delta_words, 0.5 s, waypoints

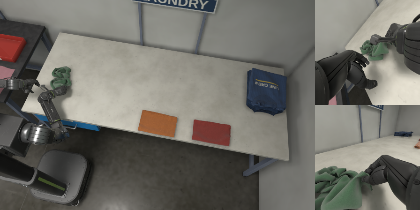R -686 1593 957, -9 71 70, 96 -12 25, 0, tips 13 32 105, 18 44 106, 4 44 107, -11 38 103, -23 40 92. L -849 1515 890, -2 100 -5, -39 -5 -92, 50, tips 13 -8 104, 18 -71 105, 3 -71 105, -10 -71 102, -23 -72 92. Base. Camera 2467, 2 89 45, 100 -2 0

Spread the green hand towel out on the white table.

R right 17 up 25 near 8 tipaway 3 ccw 1t503527488i499485493m500490495r500500500 L left 11 down 5 near 6 tipaway 3 cw 3 tipright 1 close 1t500500500i500500500m500500500r500500500 B500500500
